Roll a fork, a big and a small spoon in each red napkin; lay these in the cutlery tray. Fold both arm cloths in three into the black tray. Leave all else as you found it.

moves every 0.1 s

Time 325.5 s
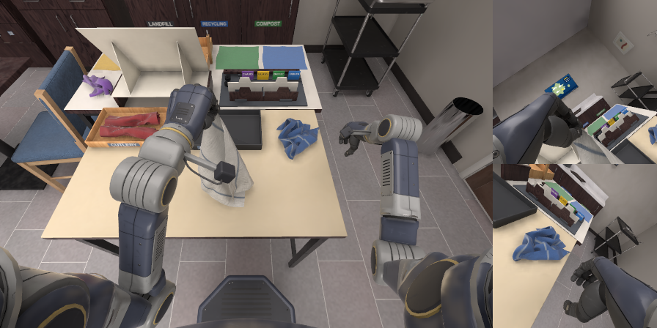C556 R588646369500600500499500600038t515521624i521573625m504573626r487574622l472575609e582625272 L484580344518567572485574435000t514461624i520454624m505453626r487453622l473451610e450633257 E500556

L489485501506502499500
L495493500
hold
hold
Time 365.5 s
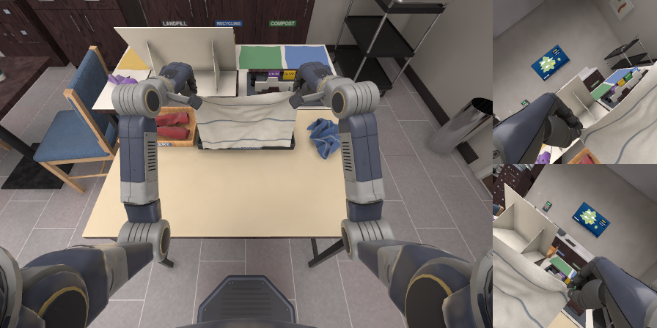C556 R541602387489587549481450585000t515542624i522553626m504545624r487547622l473549610e568623285 L463602387510586549482550415000t512461624i520455624m504452626r487453622l473451610e446624283 E500556

Re477503500
R500501498e480503499 L500501498
R501503496e489503497 L500503496
R501506494 L500506494
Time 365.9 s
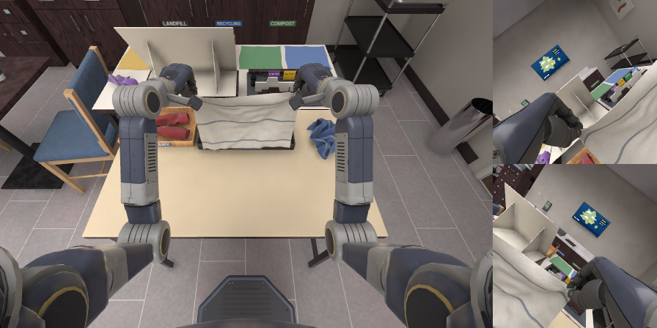C556 R541603387489587549481450585000t515542624i522553626m504545624r487547622l473549610e560624283 L463603386510586549482550415000t512461624i520455624m504452626r487453622l473451610e447625283 E500556

R501512490 L500512490
R502518486 L500516487
R502520483 L500519484500499500500
R501521482 L500521482
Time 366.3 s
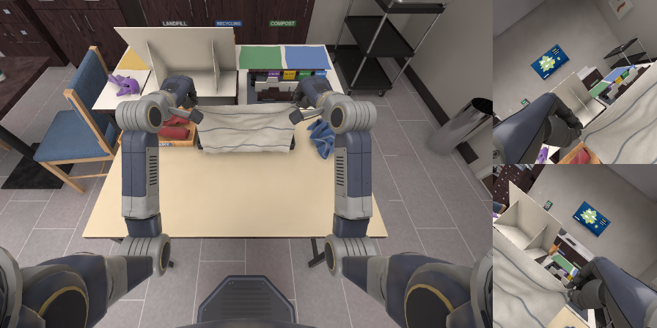C556 R542609383489587549481450585000t515542624i522553626m504545624r487547622l473549610e560628275 L463609382510586549482550415000t512460624i520455624m504452626r487453622l473451610e447628275 E500556

R500522479 L500523479
R500523476 L499523476501500500500
R500523474501500501500 L499522474
R500523473 L500522473501500500500
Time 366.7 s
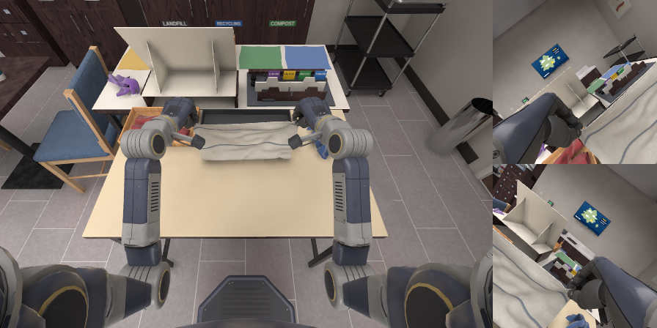C556 R542620372489586550482449584000t515542624i522553626m504545624r487547622l473549610e558633261 L463620372510586550483551416000t512460624i520455624m504452626r487453622l473451610e448633260 E500556

R501522473501500500500 L500523473
R500522473501500500500 L500523473501500500500
R500523473501500500500 L500523474
R500523473501500500500 L499523473501500499500
